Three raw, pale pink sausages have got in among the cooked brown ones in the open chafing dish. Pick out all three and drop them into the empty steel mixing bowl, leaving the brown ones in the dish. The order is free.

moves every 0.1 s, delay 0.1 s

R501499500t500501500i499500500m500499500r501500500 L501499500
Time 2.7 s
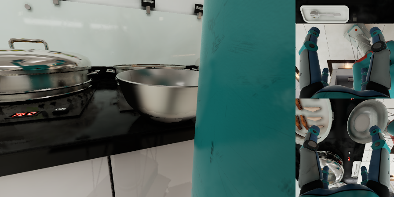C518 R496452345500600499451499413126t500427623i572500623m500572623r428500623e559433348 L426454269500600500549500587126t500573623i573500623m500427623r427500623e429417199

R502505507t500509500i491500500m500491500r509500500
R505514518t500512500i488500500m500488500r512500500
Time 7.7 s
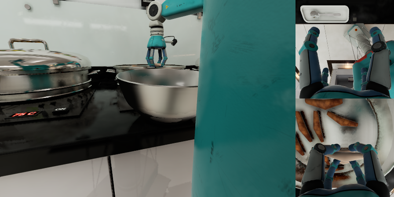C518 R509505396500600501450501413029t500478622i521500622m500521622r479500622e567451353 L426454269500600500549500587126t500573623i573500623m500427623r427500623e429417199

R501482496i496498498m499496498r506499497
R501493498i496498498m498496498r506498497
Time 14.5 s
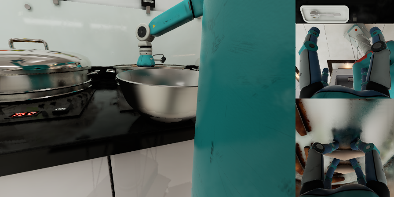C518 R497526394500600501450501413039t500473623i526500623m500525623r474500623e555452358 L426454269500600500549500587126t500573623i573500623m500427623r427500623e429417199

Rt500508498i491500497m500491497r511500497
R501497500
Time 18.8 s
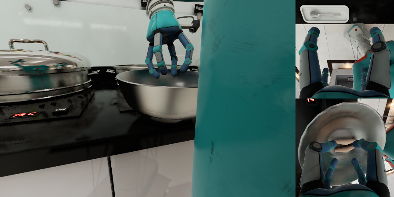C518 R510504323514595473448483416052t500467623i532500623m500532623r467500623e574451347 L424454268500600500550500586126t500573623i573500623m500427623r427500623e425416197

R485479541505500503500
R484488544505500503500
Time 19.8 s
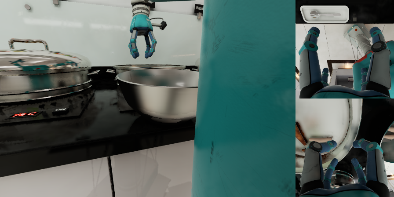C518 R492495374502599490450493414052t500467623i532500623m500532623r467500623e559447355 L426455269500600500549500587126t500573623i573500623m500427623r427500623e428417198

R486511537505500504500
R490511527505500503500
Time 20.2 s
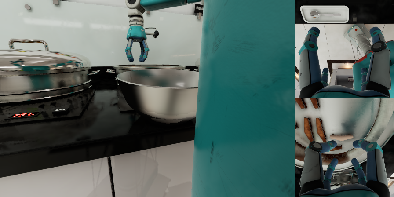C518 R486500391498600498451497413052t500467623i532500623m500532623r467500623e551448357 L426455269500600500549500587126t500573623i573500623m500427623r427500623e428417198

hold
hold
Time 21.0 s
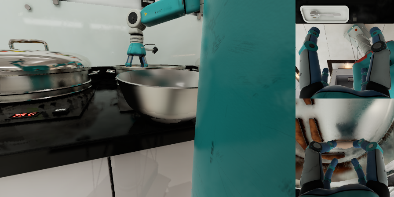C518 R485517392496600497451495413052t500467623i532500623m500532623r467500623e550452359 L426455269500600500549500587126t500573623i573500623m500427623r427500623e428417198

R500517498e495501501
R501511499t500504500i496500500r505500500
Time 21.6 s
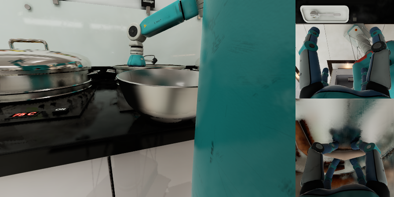C518 R485527391495600496451494413038t500473623i526500622m500525622r475500622e548453359 L426454269500600500549500587126t500573623i573500623m500427623r427500623e429417199

Rt500498500i502500501m500504501r496500501
Rt500499501m500502501r498500501
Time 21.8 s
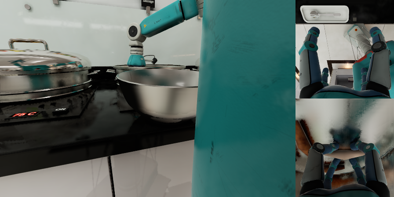C518 R485526391495600496451494413036t500474623i525500622m500524623r476500622e548453359 L426454269500600500549500587126t500573623i573500623m500427623r427500623e429417199

Rt500502499i496500499m500496499r504500499
Rt500507498i490500497m500489497r510500497
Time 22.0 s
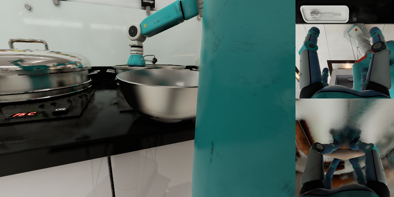C518 R485526391495600496451494413039t500473623i526500623m500525623r474500623e548453359 L426454269500600500549500587126t500573623i573500623m500427623r427500623e429417199

R501494499
R501487500r508500497
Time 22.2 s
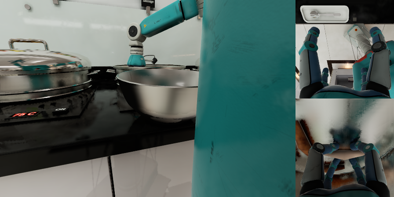C518 R485526391495600496451494413035t500475622i524500622m500523623r477500622e548453359 L426454269500600500549500587126t500573623i573500623m500427623r427500623e429417199

R502477501m500492497
R503468501r508500497
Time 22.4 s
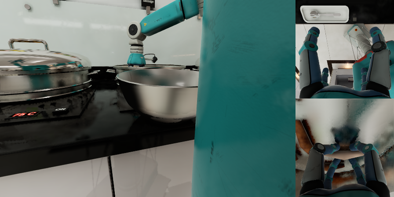C518 R485524391495600496451494413032t500476622i523500622m500522623r477500622e549453359 L426454269500600500549500587126t500573623i573500623m500427623r427500623e429417199

R503462501
R502458501
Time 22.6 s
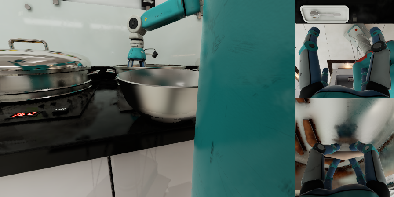C518 R485518392495600496451494413032t500476622i523500622m500522623r477500622e550451358 L426454269500600500549500587126t500573623i573500623m500427623r427500623e429417199

R502460500
R502465500
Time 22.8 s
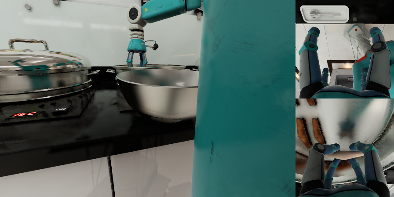C518 R486509392495600496451494413032t500477622i523500622m500522623r477500622e551450358 L426454269500600500549500587126t500573623i573500623m500427623r427500623e429417199

R502478500
R501491500
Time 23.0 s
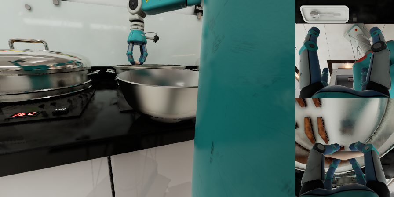C518 R486501392495600496451494413032t500477622i523500622m500522623r477500622e551448357 L426454269500600500549500587126t500573623i573500623m500427623r427500623e429417199

hold
hold
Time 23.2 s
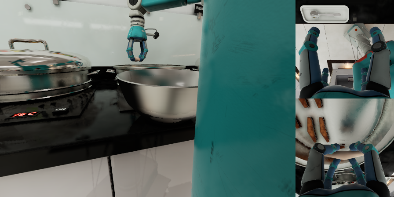C518 R485499390495600496450494414032t500477622i523500622m500522623r477500622e550447355 L424454268500600500550500586126t500573623i573500623m500427623r427500623e426416197

R505493487498500498500
R509487473496500497500
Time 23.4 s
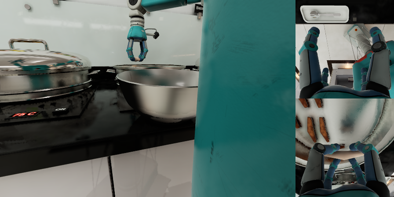C518 R486499392495600496451494413032t500477622i523500622m500522623r477500622e551448357 L426455269500600500549500587126t500573623i573500623m500427623r427500623e429417199

R513486461496500496500
R515489454495500496500
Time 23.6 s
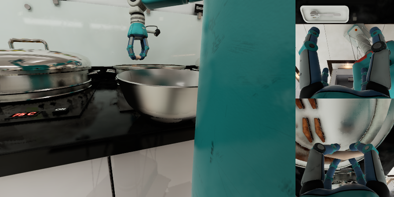C518 R488497386497600493451493413032t500477622i523500622m500522623r477500622e553447356 L426454269500600500549500587126t500573623i573500623m500427623r427500623e429417198

R516493451494500496500
R516497450495500496500
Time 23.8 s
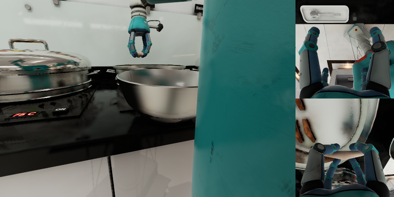C518 R491494376500600490450492414032t500477622i523500622m500522623r477500622e558447355 L426454269500600500549500587126t500573623i573500623m500427623r427500623e429417199

R516499450495500496500
R516499449494500496500m499491496
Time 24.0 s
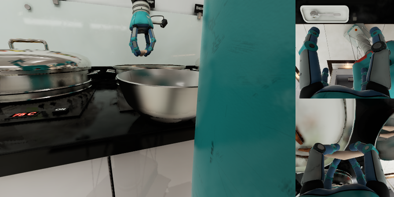C518 R495494365503599487450490414032t500477622i523500622m500522623r477500622e562448354 L426454269500600500549500587126t500573623i573500623m500427623r427500623e429417199

R516499450494500496500
R516500450494500496500
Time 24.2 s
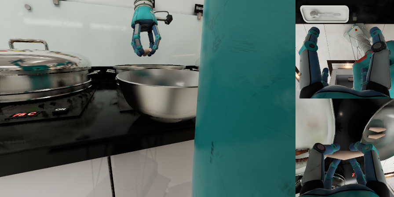C518 R498494354506598483450488414032t500477622i523500622m500522623r477500622e566448353 L426454269500600500549500587126t500573623i573500623m500427623r427500623e429417199

R516502450494499496500
R516506451494499496500
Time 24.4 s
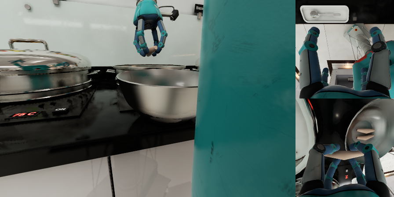C518 R502494343509597479449486415032t500477622i523500622m500522622r477500622e569449352 L426454269500600500549500587126t500573623i573500623m500427623r427500623e429417199

R514516455494500496500
R513526460494500496500t500503499i495501498m499494498r506501498
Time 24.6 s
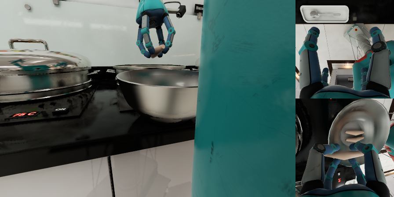C518 R504495330512596475449484415032t500477622i523500622m500522622r478500622e569449349 L424454268500600500550500586126t500573623i573500623m500427623r427500623e426416197

R510531470494500496500t500501499i498500499m500498499r502500499
R506531480495500497500t500499500i501500500m500501500r499500500
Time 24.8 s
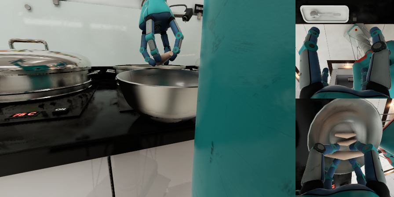C518 R506501321515595471448483416032t500476622i523500622m500522622r477500622e570450349 L424454268500600500550500586126t500573623i573500623m500427623r427500623e426416197

R503526489497500498500t500498500i502500500m500502500r498500500
R502519494t500497500i503500500m500503500r497500500
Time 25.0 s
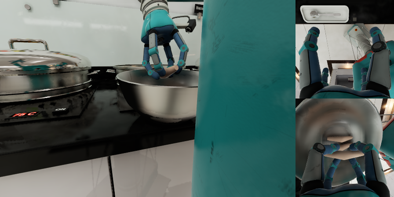C518 R508508317517593468448481417034t500476622i524500622m500523623r476500622e568450350 L424454268500600500550500586126t500573623i573500623m500427623r427500623e426416197

R502509497t500495500i504500500m500504500r496500500
R501502499t500494500i507500500m500507500r493500500
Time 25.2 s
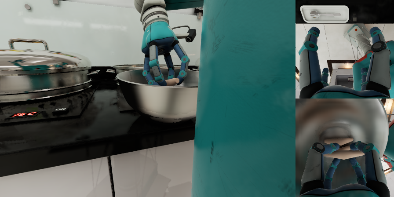C518 R510513317519592467448480417037t500474622i525500622m500524623r475500622e569451353 L426454269500600500549500587126t500573623i573500623m500427623r427500623e429417199

Rt500495501i506500501m500507501r494500501
Rm500505500
